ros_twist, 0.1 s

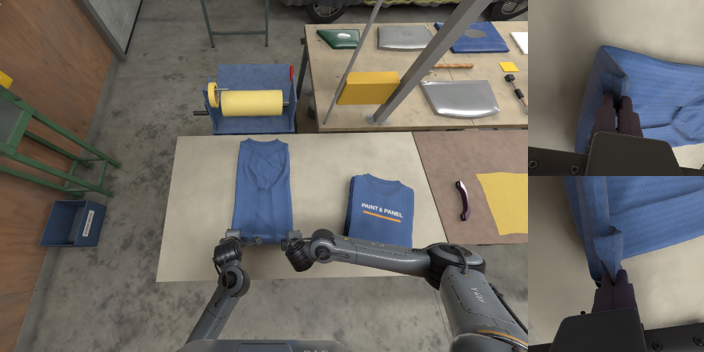R 281 -105 128, 32 1 -95, 95 2 32, 4. L 286 109 129, 32 1 -95, 95 2 32, 8. Base. Head 0 69. Camera 216 0 980, 36 0 -93, 0 -100 0

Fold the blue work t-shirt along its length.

right_twist: {linear: {x: 0.083, y: -0.011, z: 0.085}, angular: {x: 0.01, y: -0.23, z: 0.01}}
right_gripper: {position: 0.000}
left_twist: {linear: {x: 0.087, y: -0.003, z: 0.095}, angular: {x: -0.03, y: -0.25, z: -0.01}}
left_gripper: {position: 0.007}
cmd_vel: {linear: {x: 0.000, y: 0.000}, angular: {z: 0.00}}
head: {pan: 0.00, tilt: 0.00}
